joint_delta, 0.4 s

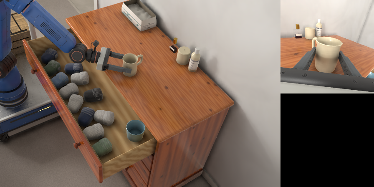R joints -37 9 119 154 33 21, 875 472 230, 62 77 -14, 78 -63 -1, 77. Camera 1911 -228 1427, -53 40 -75, 54 84 7

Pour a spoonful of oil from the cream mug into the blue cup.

R510480473439462562490
